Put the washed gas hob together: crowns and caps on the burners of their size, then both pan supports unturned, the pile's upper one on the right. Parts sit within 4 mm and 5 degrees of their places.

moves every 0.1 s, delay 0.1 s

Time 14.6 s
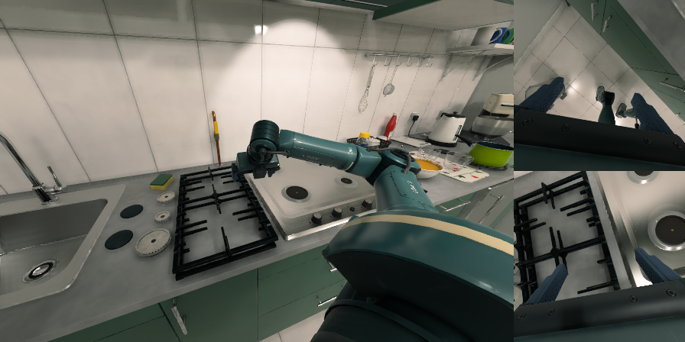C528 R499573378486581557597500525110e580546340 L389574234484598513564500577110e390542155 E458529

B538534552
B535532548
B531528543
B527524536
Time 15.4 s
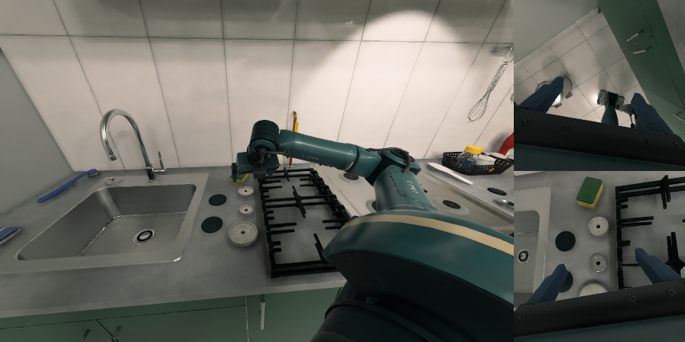C528 R499573378486581557597500525110e579546340 L389574234484598513564500577110e390542155 E458529

hold
hold
hold
hold
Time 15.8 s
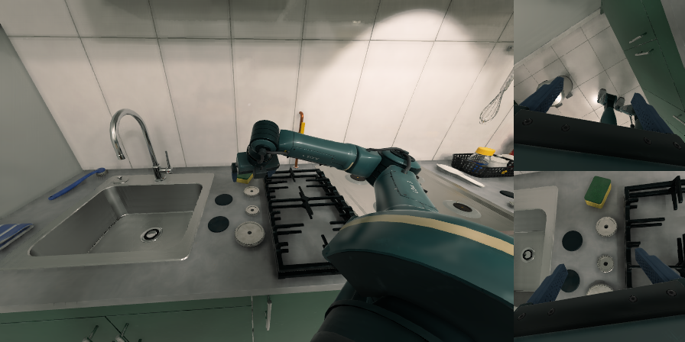C528 R499573378486581557597500525110e579546340 L389574234484598513564500577110e390542155 E458529

hold
hold
hold
E499508
E496524
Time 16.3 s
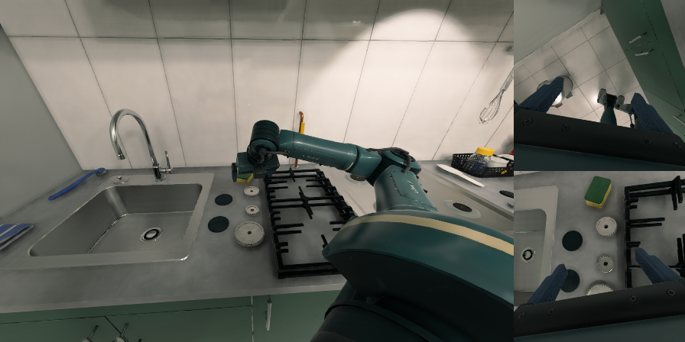C528 R499573378486581557597500525110e580546340 L389574234484598513564500577110e390542155 E458529

E493538
E493537
hold
hold
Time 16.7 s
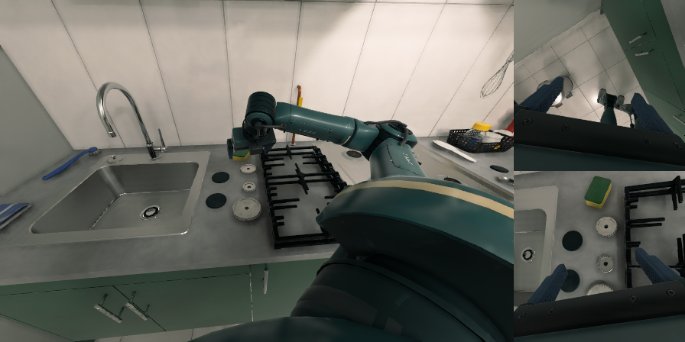C536 R496570379484581557596500527110e577544343 L389572233484598513562500578110e392539154 E457537

hold
hold
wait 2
R500500500500500500480
R500501502500502500500
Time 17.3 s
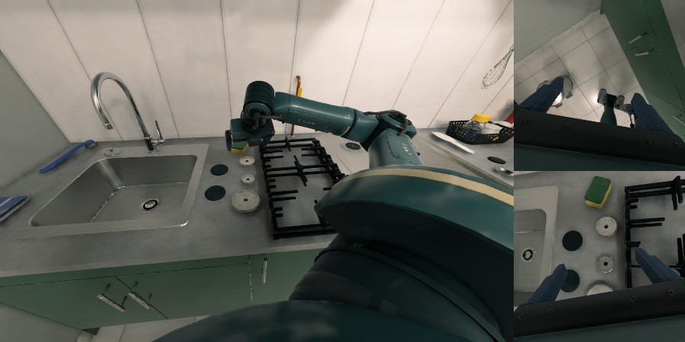C537 R495570379484581556596500527110e576543344 L389571232483598513562500579110e392539153 E456538

R500502505500505500500
R500504509500509500500
R499505513500513500500
R500506516500516500500
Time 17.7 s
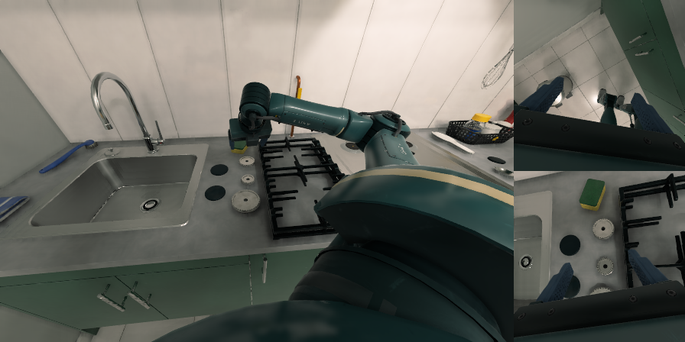C537 R495571382489581558598500518090e574544345 L389571232483598513562500579110e392539153 E456538

R500507518500517500500
R500507518500518500500
R500507518500519500500
R500507518500519500500
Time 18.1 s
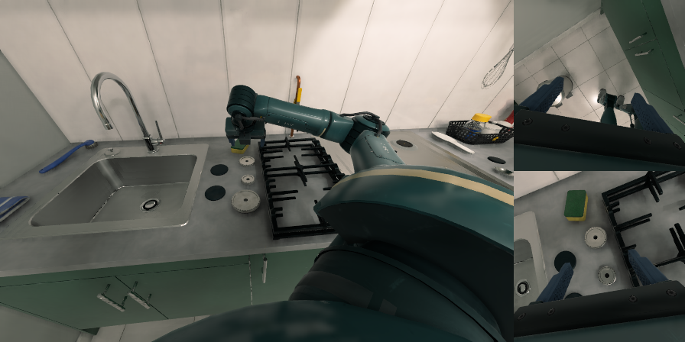C537 R495574390506581558599500489090e564547349 L389571232483598513562500579110e392539153 E456538

R500507518500518500500
R500507518501518500500
R500507517501519500500
R499507516500518500500
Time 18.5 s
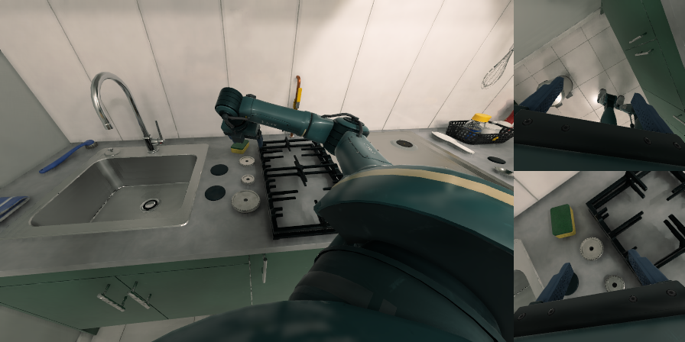C537 R495577397520581555594500466090e557548350 L389571232483598513562500579110e392539153 E456538

R499507517500518500500e476497504
R500508517500518500500e476493504
R499507517500518500500e475493503
R499507516500518500500e473496502
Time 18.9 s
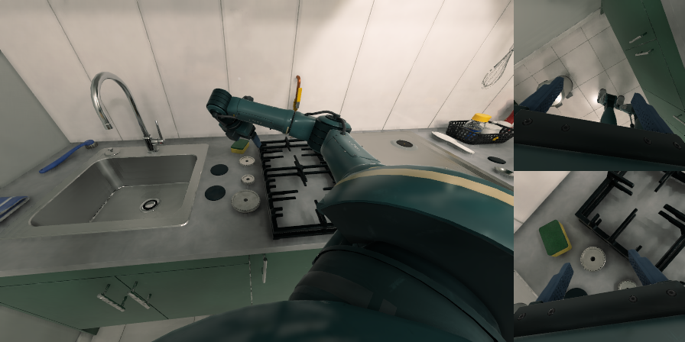C537 R495580404534581548582500442090e547547352 L389571232483598513562500579110e392539153 E456538

R499507516500518500500e472495501
R500507515501516500500e475496500
R499505513501514500500e476496499
R499504509500511500500
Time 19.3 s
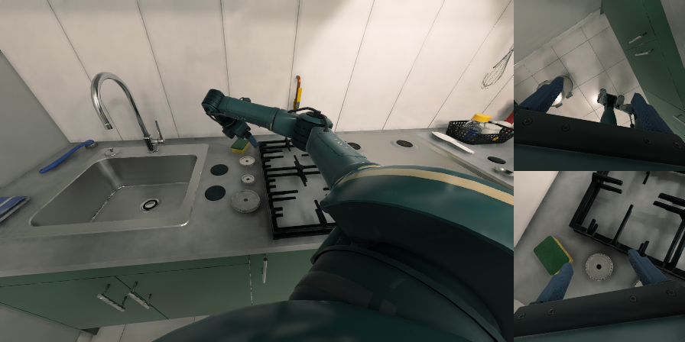C537 R495583411545581538565500424090e536545352 L389571232483598513562500579110e392539153 E456538

R499502506500507500500
hold
hold
hold
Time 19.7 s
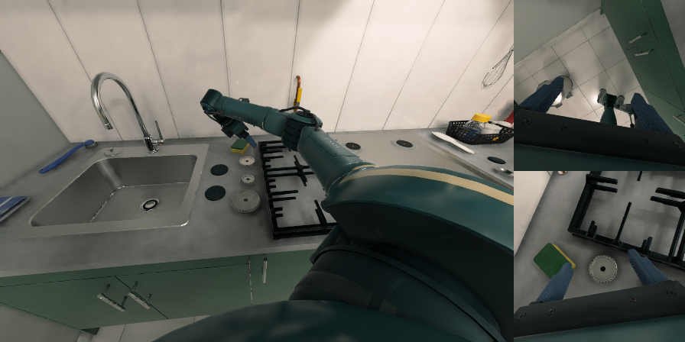C537 R495584413548581534557500418090e530545352 L389571232483598513562500579110e392539153 E456538

R500505500
R499512500
R499522501
R498530501
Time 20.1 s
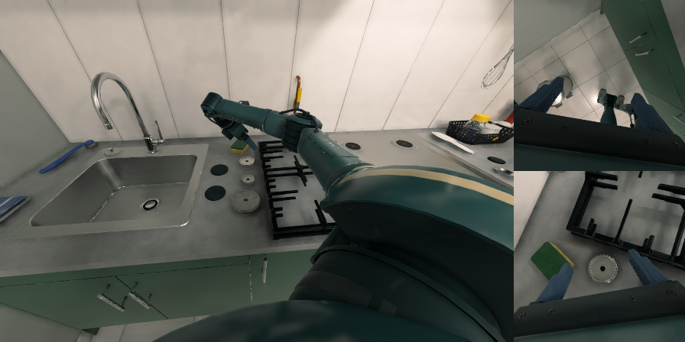C537 R494589413548581534558500418090e529547352 L389571232483598513562500579110e392539153 E456538

R497535501
R497533501
R498526501
R499516500
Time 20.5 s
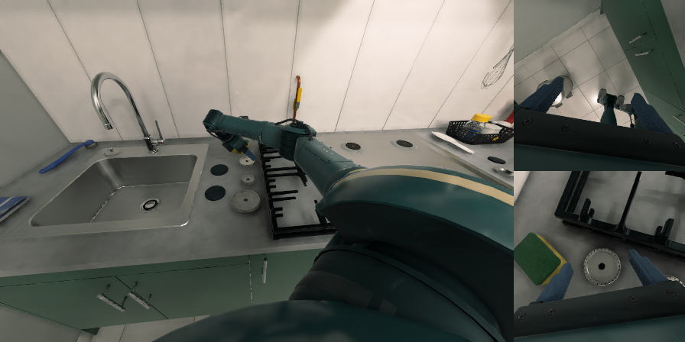C537 R494602413548581534558500418090e527552350 L389571232483598513562500579110e392539153 E456538

R500507500
hold
R500500500
hold
R500501500
R500504500
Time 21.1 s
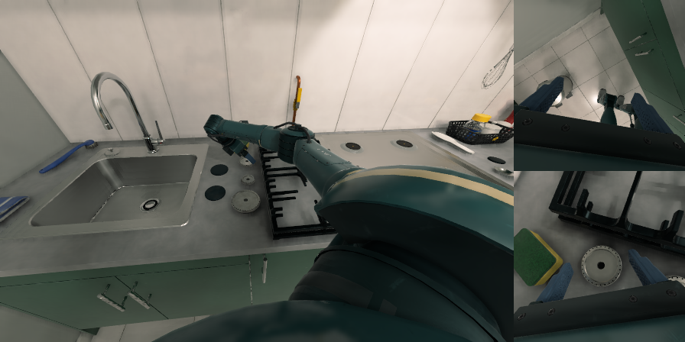C537 R493604413548581534558500418090e527553350 L389571232483598513562500579110e392539153 E456538

R500508500
R500511500
R500512500
R499512500
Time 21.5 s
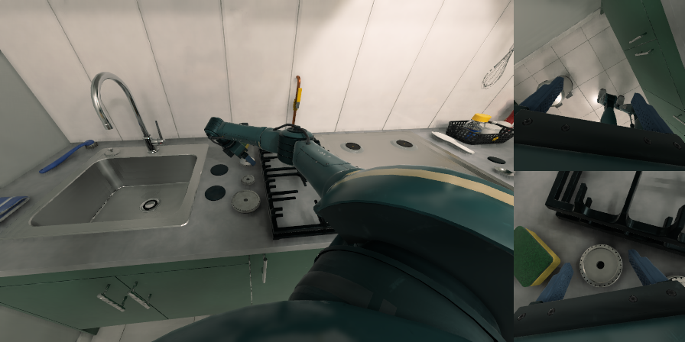C537 R494607413548581534558500418090e527554350 L389571232483598513562500579110e392539153 E456538

R499510500
R499506500
R500503500
hold
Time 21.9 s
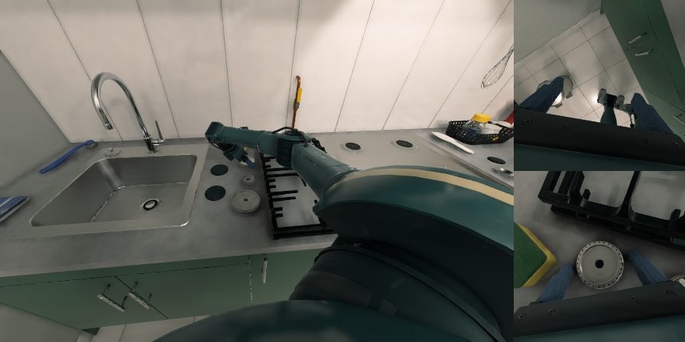C537 R493610414548581534558500418090e526556350 L389571233483598513562500579110e392539154 E456538

hold
R500503500500500501460
R500503500500500501460
R500503501500500501460
R499503502500500500460
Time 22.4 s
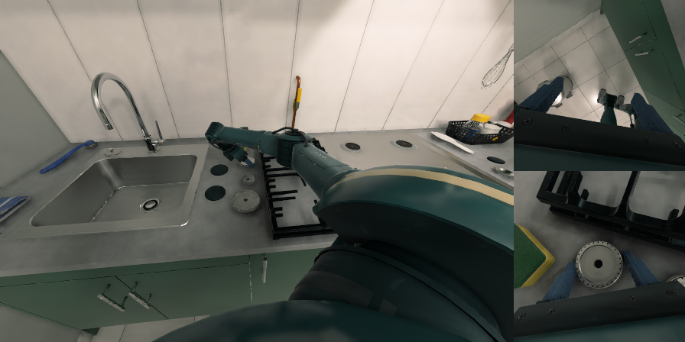C537 R493610413548581534558500418072e526556350 L389571233483598513562500579110e392539154 E456538

R499503502500500500490
R500503501500500500490
R500500501500500501490
R500494501
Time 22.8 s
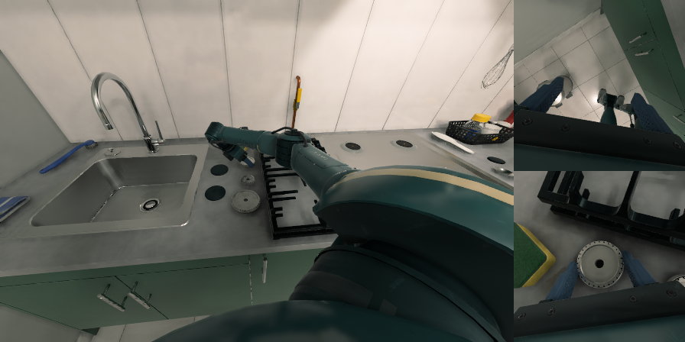C537 R493610413549581534557500418071e525556350 L389571232483598513562500579110e392539154 E456538

R495484497
R487474490
R476472481
R466475473
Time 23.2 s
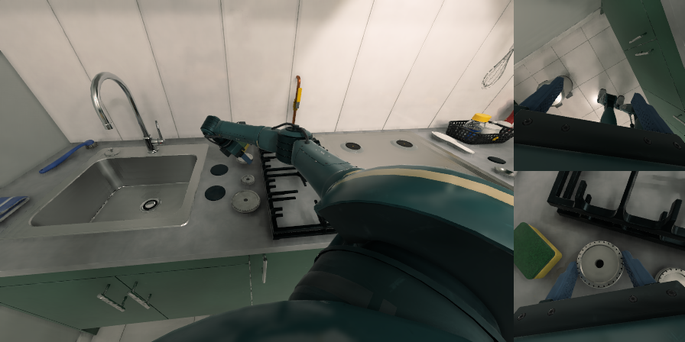C537 R490603411548581534557501418071e526554350 L389571232483598513562500579110e392539153 E456538

R469480471500497499500
R481483476500492499500
R495486484500487500500e519491505
R502489489499484500500e526489506
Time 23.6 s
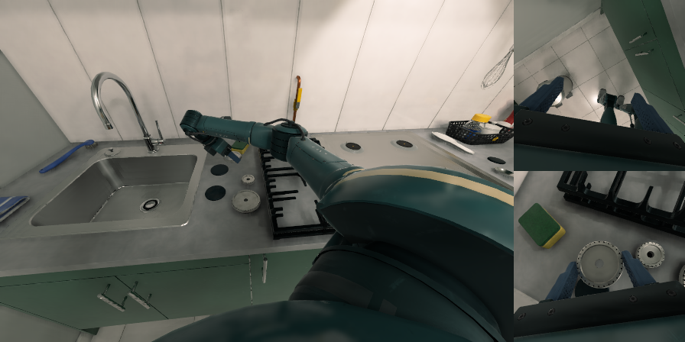C537 R479594400545581538564500423071e522551350 L389571232484598513562500579110e392539154 E456538

R505491491499482500500
R506493492500481500500
R508491493500481500500
R510491492500481500500
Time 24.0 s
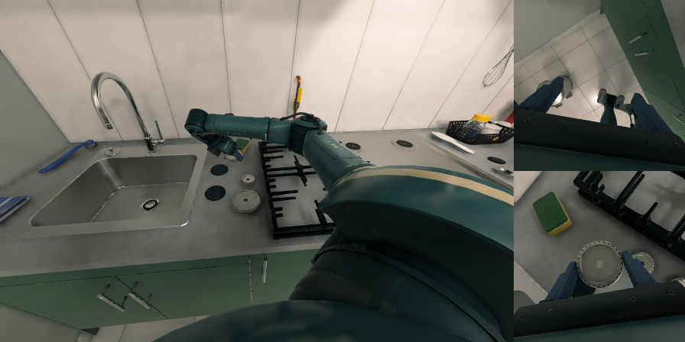C537 R481591396534581549582500443071e534547352 L389571232484598513562500579110e392539153 E456538

R510490492500481500500
R511491491500482500500
R511490491500482500500
R511491491500481500500
